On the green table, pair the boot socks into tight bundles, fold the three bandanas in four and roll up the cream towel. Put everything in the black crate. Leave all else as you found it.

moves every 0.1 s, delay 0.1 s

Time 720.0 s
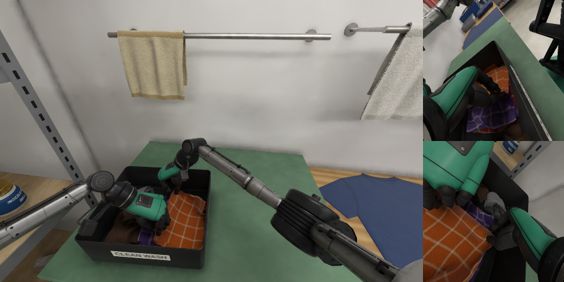C533 R463623354505600500400505507000t516533625i524548625m505547626r489543556l478542551e545576298 L461623318505600500400505498000t514465624i524452625m507451626r490457556l478458551e389571252 E491531

R497502501499500499500 L496503500
R494504501499500498500 L493505500500500498500
R492505501500500498500 L492506500500500498500
R490506501500500498500 L490507500500500497500
R490506501500500497500 L489508500500500497500
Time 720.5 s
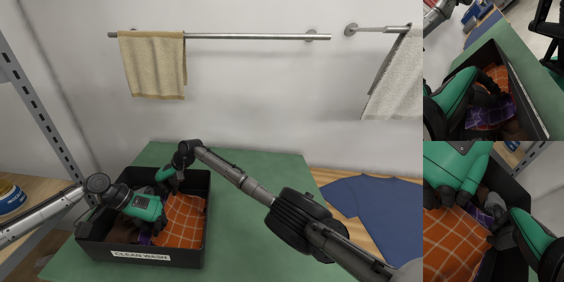C533 R461625354508600499401508507000t516533625i524548625m505547626r489543556l478542551e542574298 L459625319508600501400508498000t514465624i524452625m507451626r490457556l478458551e388571250 E491531

R489506501500500497500 L488508500500500497500
R489507501500500497500e485489502 L489508500499500497500
R490506501500500498500e487489502 L490508500
R493505501500500498500e489490501 L491507500500500498500
R494503500e490492500 L493504500500500498500
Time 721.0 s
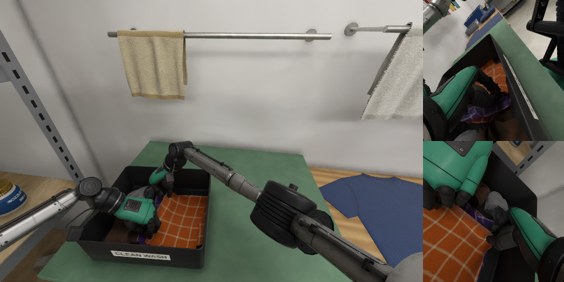C533 R455628354512599498401512507000t516533625i524548625m505547626r489543556l478542551e534570298 L454628319513599500401513499000t514465624i524452625m507451626r490457556l478458551e388572248 E491531

R496503500500500499500e493493501 L495503500
hold
hold
hold
R498500501501500500500 L498500499
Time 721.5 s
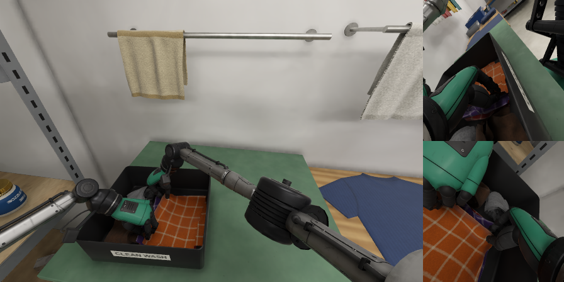C533 R454629354514599498401514507000t516532625i524548625m505547626r489543556l478542551e531567299 L452630319514599500401514499000t514465624i524452625m507451626r490457556l478458551e388572247 E491531

R496501501 L496501499
R495500501 L495501500500499500500
R496499501e494492501 L495500500
R497499501e497493501
hold
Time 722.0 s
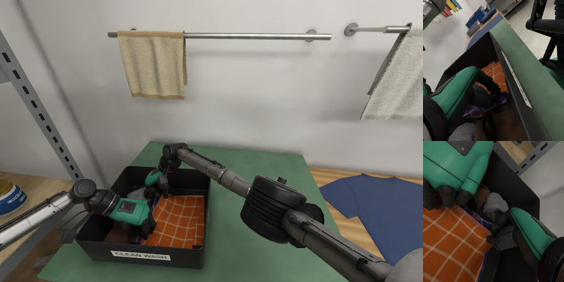C533 R452630354514599499401514507000t516533625i524548625m505547626r489543556l478542551e528566298 L450630319514599500401514498000t514465624i524452625m507450626r490457556l478458551e387572246 E491531

hold
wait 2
R500499500t500514496i498497499m500495497r500500501l500500501 L498500499500500501500t502488496i498503499m499506497r500500501
R499499500t500506498i500506501m501506499r500499504l501498502 L497501499t502496498i500494501m500496499r500500503l501502502
R498499500t499496499i501516501m501517500r501498508l501498505 L497500499t501506500i500488501m500485500r500502507l500501504
R498499501t499492500i501515500m500519500r500499505l501498507e496494501 L497500500t501510500i501482501m500482499r500503508l500502505
